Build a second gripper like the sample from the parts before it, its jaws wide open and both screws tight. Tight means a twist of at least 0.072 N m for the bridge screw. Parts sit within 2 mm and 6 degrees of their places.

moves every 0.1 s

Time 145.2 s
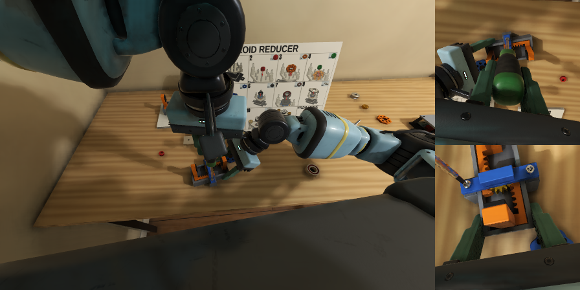C555 R503617302441579481470500595056e610574293 L498570293500600500400500500029e423501279

L501500500501452500500
L501499500501463501500e502497499
L501499500500479500500
hold
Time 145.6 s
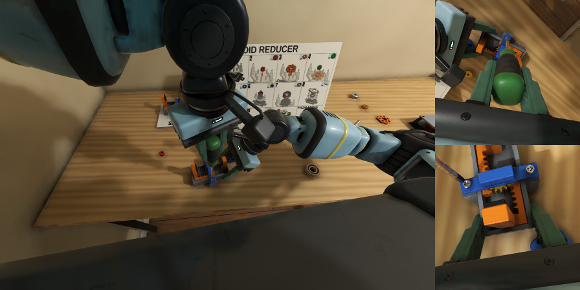C555 R503617302441579481470500595056e610574293 L498570293500600500415500447029e424499278

hold
hold
L499502500
L499504499
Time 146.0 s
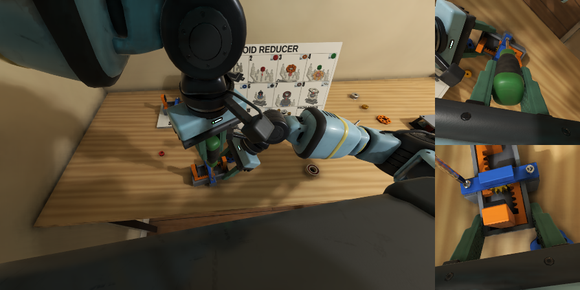C555 R503617302441579481470500595056e610574293 L498570293500600500415500447029e424500278

L500506499
L500507500500502501500
L499505500500514500500
L498505499500529500500
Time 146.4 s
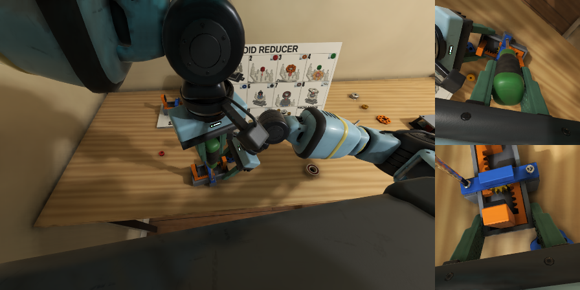C555 R503617302441579481470500595056e610574293 L498571293500600500411500454029e423501279

L498505500500544500500e496515507
L498504500499553500500e496517508
L498504501499557500500e494518508
L498504501500559500500e495519508
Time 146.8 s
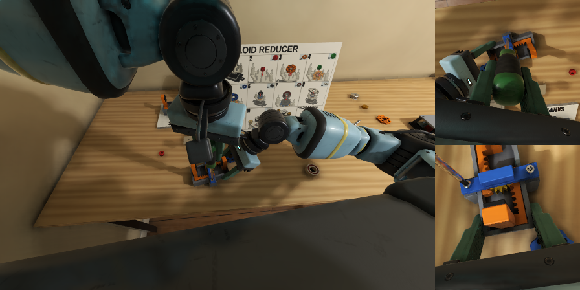C555 R503617302441579481470500595056e610574293 L497572293500600500407500536029e421508282

L498504501500559500500e495518507
L498504501500559500500e496519507
L498504502500558500500e497517506
L499504502500558500500e499517506
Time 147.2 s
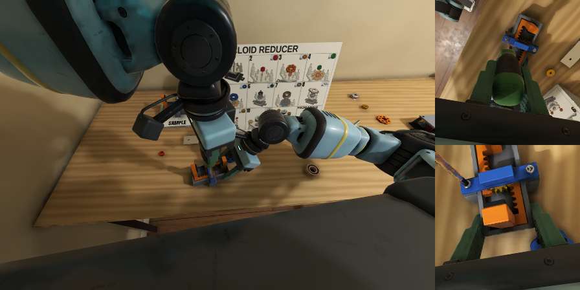C555 R503617302441579481470500595056e610574293 L497572293500600500468500595029e420515284

L499504503500559500500e499515505
L500504502500559500500e501515505
L500504502500558500500e501516505
L500504502500559500500e501513504
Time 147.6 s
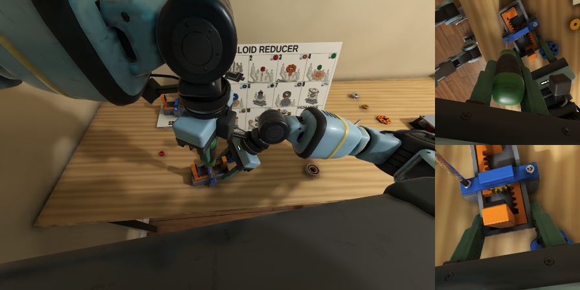C555 R503617302441579481470500595056e610574293 L497572294500600500543500590029e420521286

L501504502500559500500
L501504502500559500500
L501504501500558499500e501512503
L501504501500558499500e501512503
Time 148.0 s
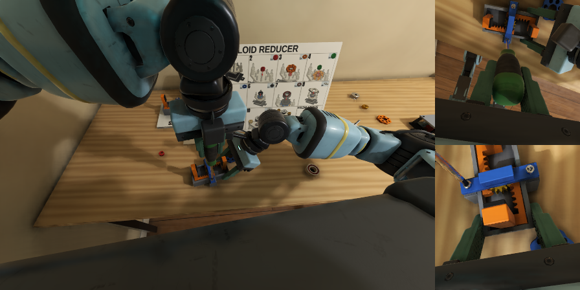C555 R503617302441579481470500595056e610574293 L497572294500600499599500515029e421526288

L501504500501559499500e502512503
L502504500500559499500e502510503
L501504500500558500500
L501504499500557499500
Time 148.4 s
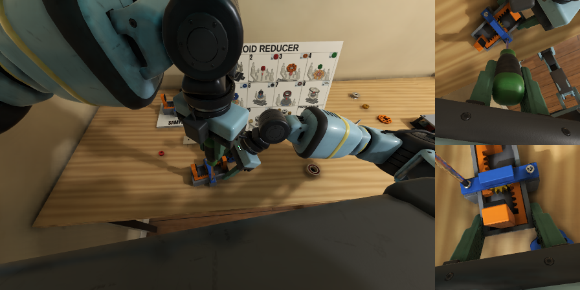C555 R503616302441579481470500595056e610574293 L498571294500600500575500434029e422529289

L501504499500549499500
L501504499500538500500e500506501
L500504500500522500500
hold
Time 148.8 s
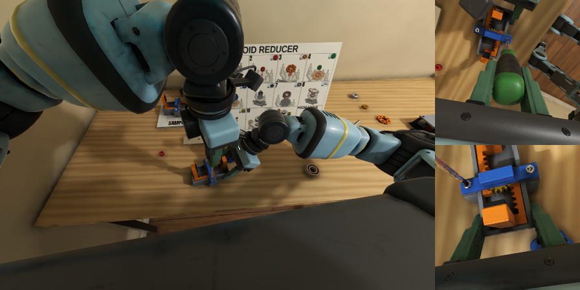C555 R503617302441579481470500595056e610574293 L498572293500600500538500408029e423532290

hold
hold
L500499500
L500496500500498500500
L500494501500486500500
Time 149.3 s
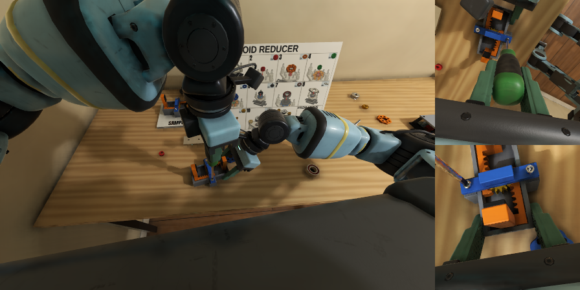C555 R503617302441579481469500595056e610574292 L498571293500600500538500408029e423532289

L499495501501471500500
L499497501501457500500e497490498
L499499501500448500500
L498499501500444500500
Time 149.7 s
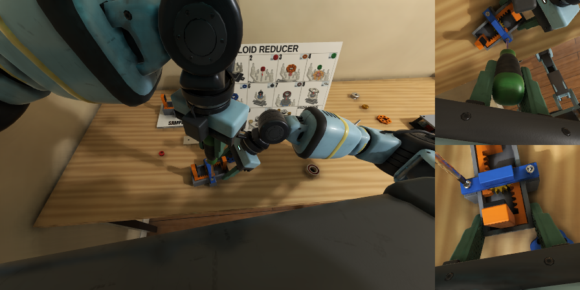C555 R503617302441579481470500595056e610574293 L498570294500600500589500454029e422528289

L498500500500443500500e496490497
L498500500500442501500
L499500500500442501500e498488497
L499500500500443501500
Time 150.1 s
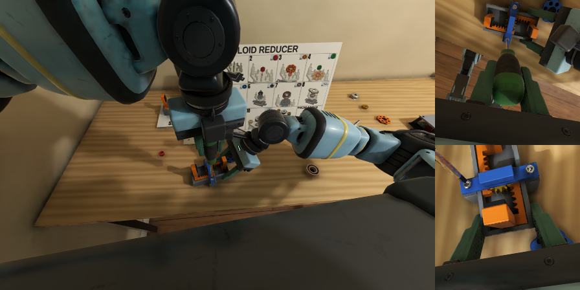C555 R503617302441579481470500595056e610575293 L497570294500600500592500539029e421525288

L498499499501443500500e496485495
L498500499500442500500
L499499498500442500500
L500500499500443501500e499485495
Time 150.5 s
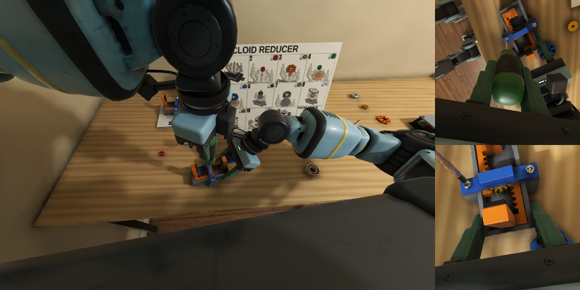C555 R503617302441579481469500595056e610574293 L497570294500600500530500595029e420519286

L500500498500443501500
L500499498500442500500
L500499498500444500500e500485494
L500500499500452500500
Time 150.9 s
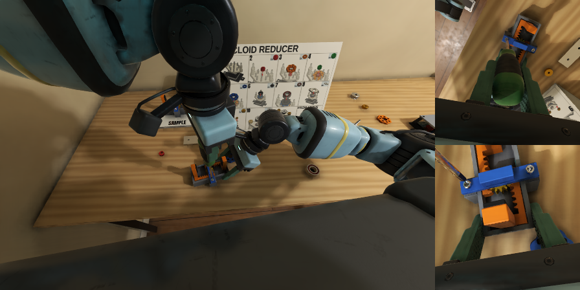C555 R503617302441579481469500595056e610574293 L497570293500600500449500586029e420512283

L501500499500463500500
L501500500500479500500
hold
hold
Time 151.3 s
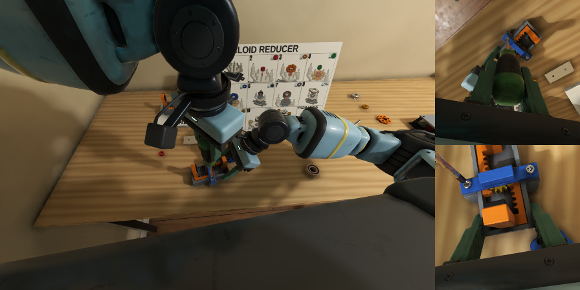C555 R503617302441579481470500595056e610574293 L497570293500600500428501570029e420510282

hold
L499501499
L499503499
L500506499
L500507499500502500500
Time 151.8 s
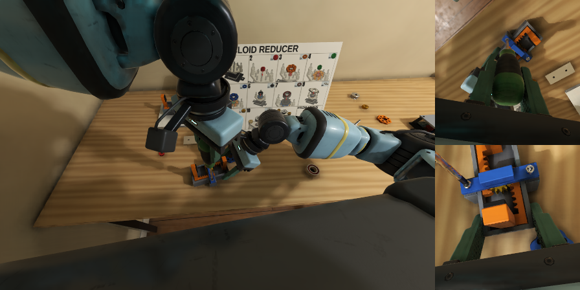C555 R503617302441579481470500595056e610574293 L497571292501600500429500570029e420510283

L500505500500513500500e501504502
L499504501500527501500e500506503
L499504501500541500500e500510504
L499504502500551500500e499514505
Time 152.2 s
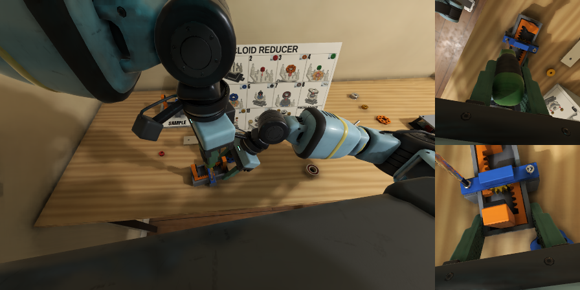C555 R503617302441579481470500595056e610574293 L497572293501600500468500595029e420513284

L499504502500554500500e500517506
L500503502500555500500e500517506
L500503502500555500500
L500503502500555500500e501512504
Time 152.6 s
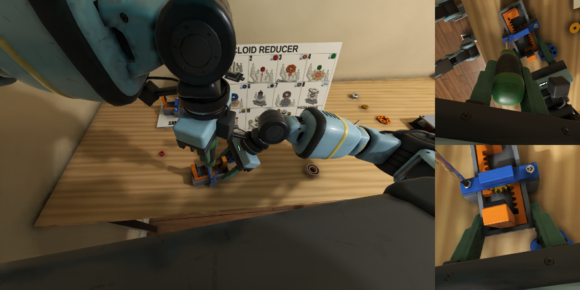C555 R503617302441579481470500595056e610574293 L497572294500600500547500588029e420520286

L501504502500555500500
L501504502500555500500
L501504501500555500500e503513504
L501504501500554500500e503510503
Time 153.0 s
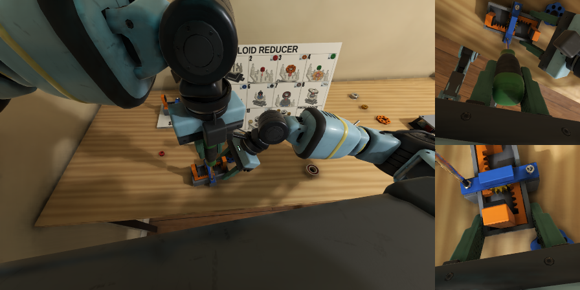C555 R503617302441579481470500595056e610574293 L497572294500600500596500526029e421525288

L501504501500547500500e501508502
L501504500500537500500
L501504500500522500500
hold
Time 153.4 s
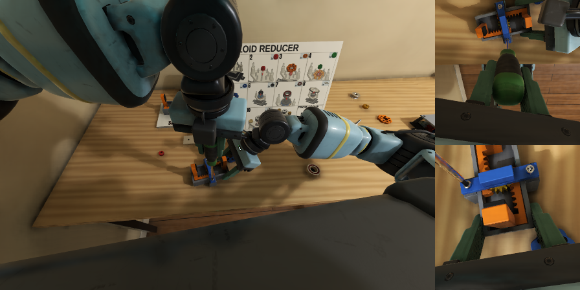C555 R503616302441579482471500596056e611574292 L498571294500600500599500484029e422526288

hold
hold
L499504500500489500500
L499503500500477500500
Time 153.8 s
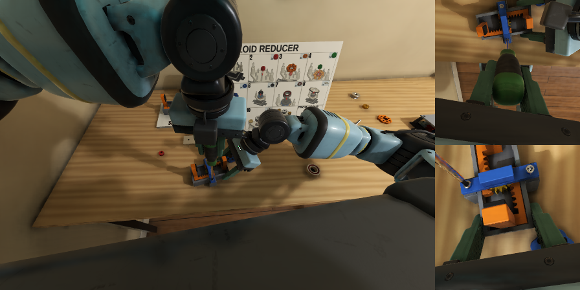C555 R503616302441579482470500595056e610574293 L498571294500600500600500490029e422526288

L499501500500482500500
L499497500500493500500
L500493500
L500489501
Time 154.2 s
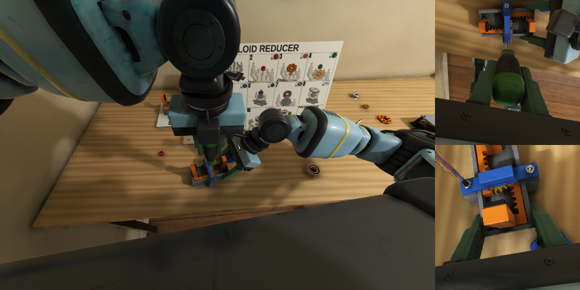C555 R503615302441578480469501595056e610574293 L498570294500600500600500506029e421525288

L500490500
L500493500
hold
hold
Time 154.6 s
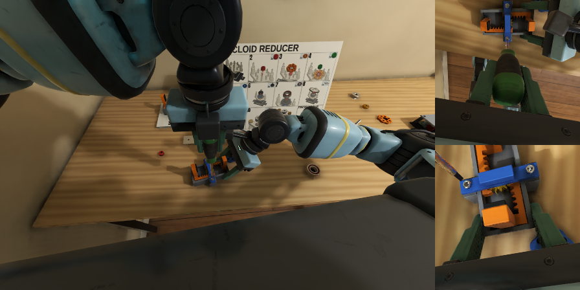C555 R503616302442579481470500595056e610574293 L498568294500600500600500506029e421524287

hold
hold
L500501500
hold
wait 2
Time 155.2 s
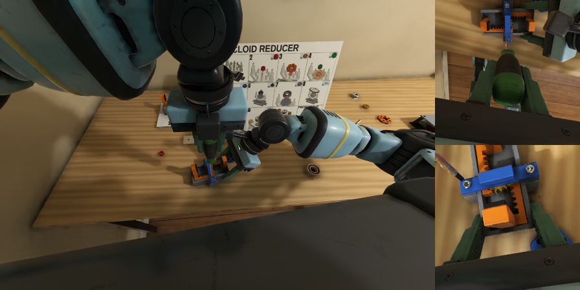C555 R503616302442579481470500595056e610574293 L498568294500600500600500506029e421524287

R500500500500500501524
hold
hold
hold
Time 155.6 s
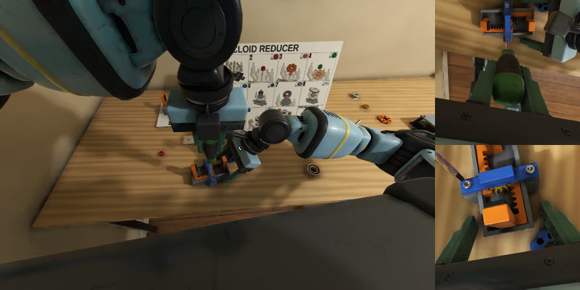C555 R503616302441579482469500595080e611574292 L498568294500600500600500506029e421524287

hold
hold
R503496501 L500495500
R506490502 L500489500500499500500
R511482505 L501481501501495499500e500488497
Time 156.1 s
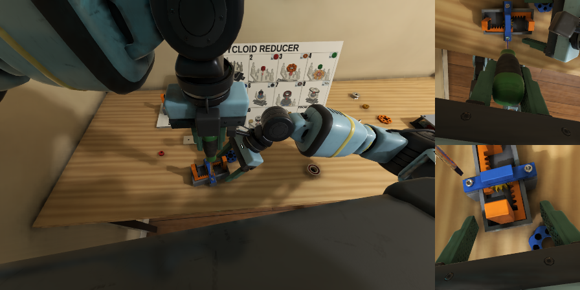C555 R505613303441579481470500595080e612573292 L498565294500600500600500508029e422523287

R515475507499499500482 L501477503502489498500e498483495
R513467512499496500500 L502479506502479496500e495484494
R509463516500493500500 L503485509502470494500
R505457520500491501500 L502487511502464493500
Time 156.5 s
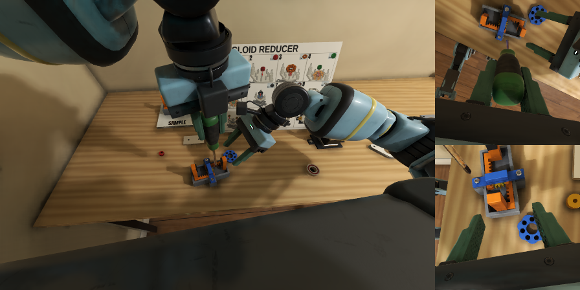C555 R510599309443579477463500593062e614566293 L498557297506600504590492542029e420517285

R503454522499490501500 L503489511502461492500
R503453523499489501500 L503490511501460491500e492490494
R503453524499488501500 L503491511500461490500e491489493
R502454524499489502500 L503492511499462489500
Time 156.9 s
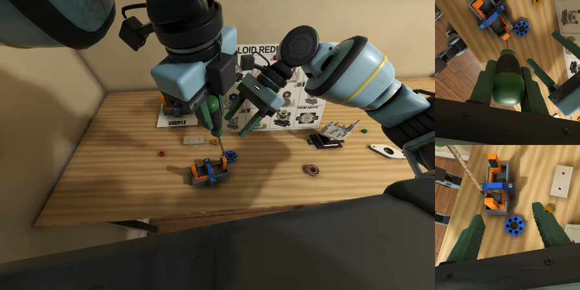C555 R512579320446577466448501585062e607558300 L500553302516598512549482585029e416513283

R502457522499490502500 L503495511498462489500
R501462519500491502500 L503496512497461488500
R500470515500492501500 L503498512497461487500e490497495
R498483508500495500500 L503499512495462486500e491497495
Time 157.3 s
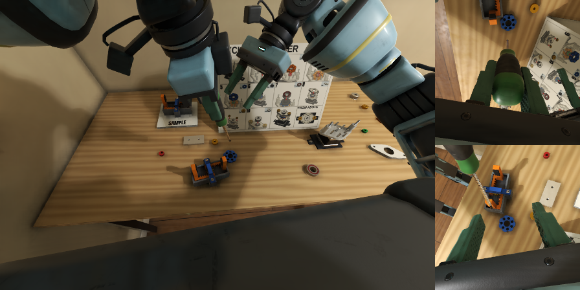C555 R512564327449576459437500578062e598551306 L501552307526595520490482598029e413512281

R497494503500498500500 L503499512494463486500
L503499512493462485500
L503500512492462484500
L503503511491464483500e490503497
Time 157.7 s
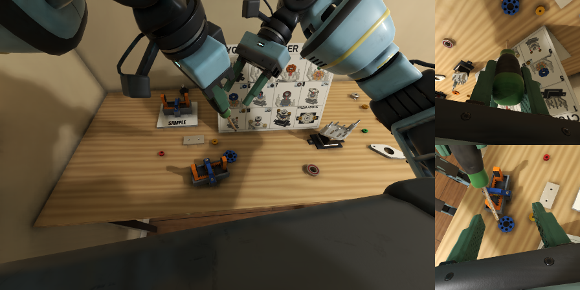C555 R511563328449576459437500577062e596550307 L502552312533591525442499582029e409512280

L503506510491465483500
L503509509490465482500
L503513508489466482500
L502515509488466481500
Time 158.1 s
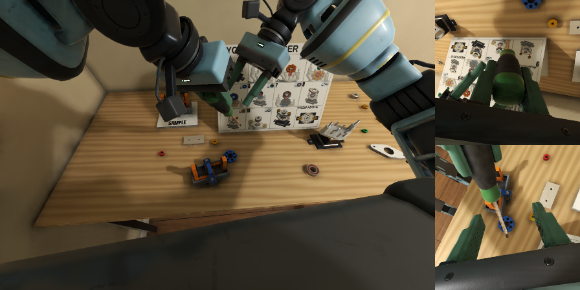C555 R511563328449576459437500577062e596550307 L504557317543584533412532534029e406516279

L502515508487466480500e490511499
L502515508486468479500e491511499
L502514508486469479500e490516500
L502514508485470479500e493521502
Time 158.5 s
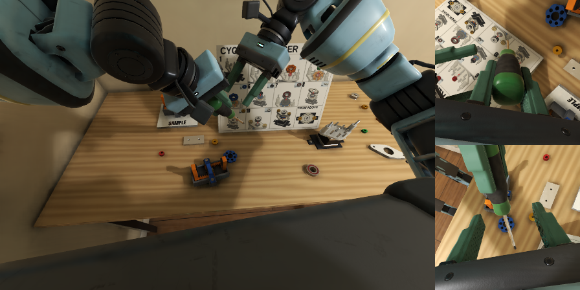C555 R511564328449576459437500578062e596550307 L505563320552576539423561483029e402521279

L502514507485472480500e494521502
Re501497500 L502509505489480484500e495515501
L501506503493488490500
L500502502497494495500
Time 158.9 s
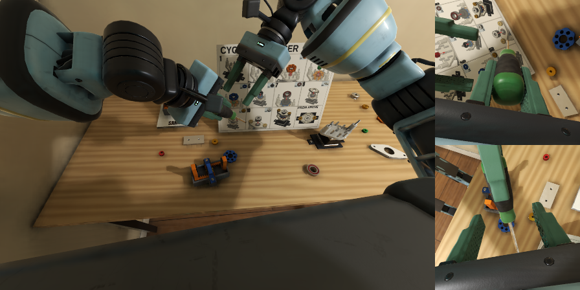C555 R511563328449576459437500578062e597549306 L505567322556572542443570456029e400528280

hold
L500500500
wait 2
R499502498
R497505495
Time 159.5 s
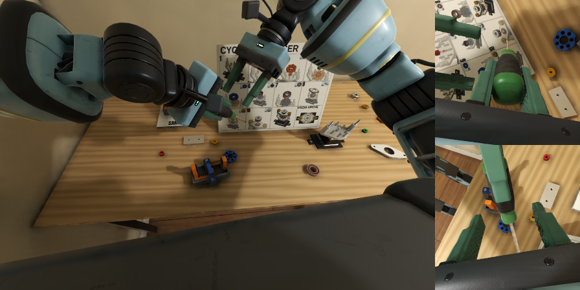C555 R511564327449576459437500577062e597549306 L505567322556571542445570455029e399529280

R494510492
R491514490500499499500
R489516490
R489517491
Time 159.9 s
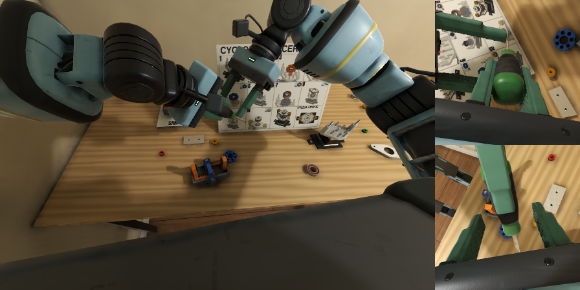C555 R507570323450576458436501577062e596552306 L505567322556571542445570455029e400529280

R491513493
R495508496
R498504498
hold
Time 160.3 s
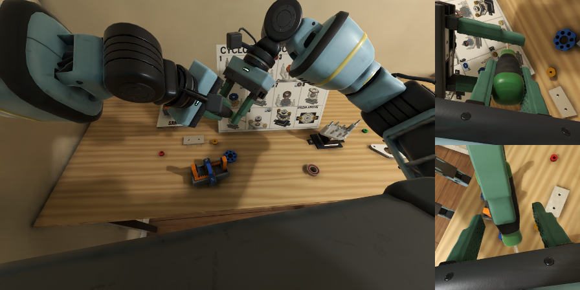C555 R505573321450576458436500577062e596555306 L505567322556571542445570455029e399529280

hold
R500499500500500500460
R500499500500500500460
R500500500500500500460
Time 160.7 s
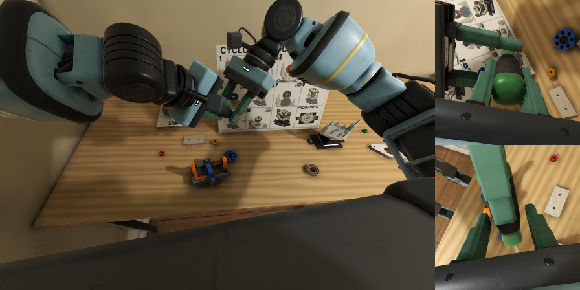C555 R505573321450576458436500577038e596555306 L505567322556571542445570455029e399529280

R500500500500500500460
R500500500500500500468
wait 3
L500500500500499500527
hold
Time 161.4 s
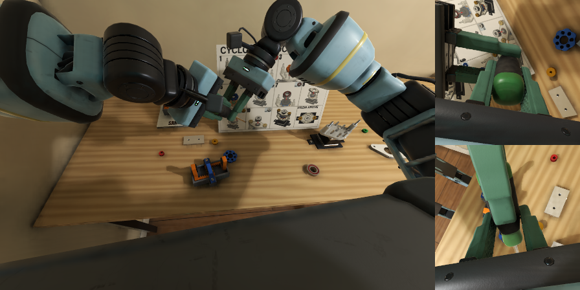C555 R505573321450576458436500577031e596555306 L505567322556571543445570455033e400529280

L500500500500500500500
hold
hold
hold
L498497498
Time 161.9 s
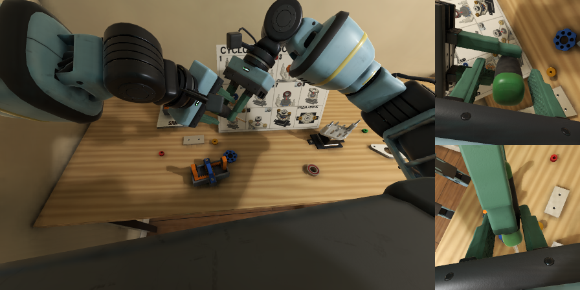C555 R505573321450576458436500577031e596555306 L505567322556571543445570455056e400529280

L494492495
L488486491
L483480487
L483478487
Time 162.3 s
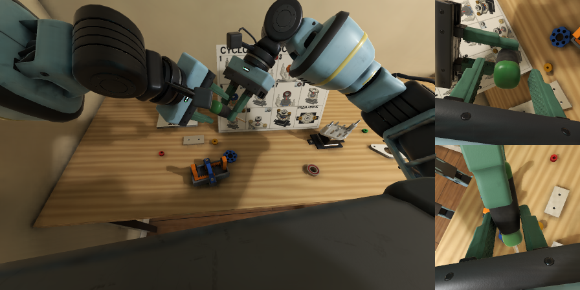C555 R505573321450576458436500577031e596555306 L500561319556571543445571455056e395526276

L487483490
L493489494
L497496498
hold
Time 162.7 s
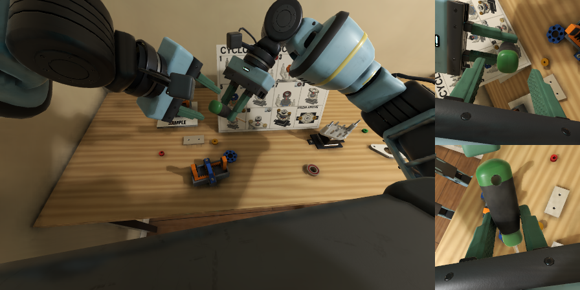C555 R505573321450576458436500577031e596555306 L497556316556571543445571455056e391524273

hold
R506505500501502497500 L500500500
R514512500502504494500 Le501495499
R526521500504506489500
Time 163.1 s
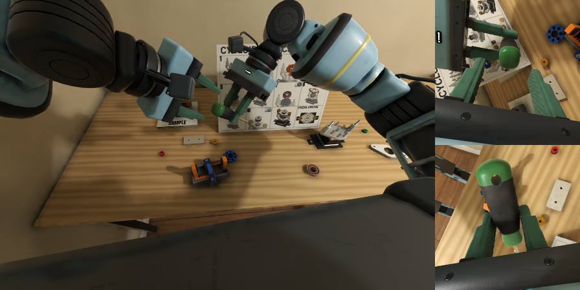C555 R508576321452579461439502579031e598555305 L497556316556571543445570455056e391524273

R535529500506509484500
R541534500506511482500
R543535500507511481500
R545536500508512481500e527496484
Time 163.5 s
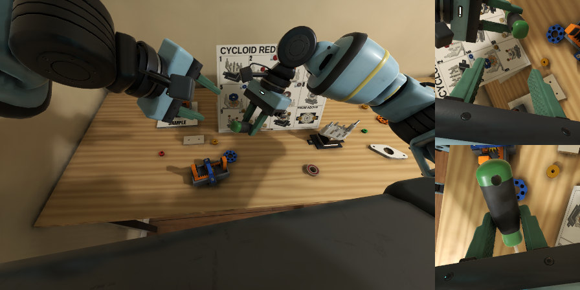C555 R525590321470592475452508588031e609554300 L496556316556571543445570455056e391523273

R546536500509513482500
R545535501510513483500
R542534500510512484500
R533532500508509487500
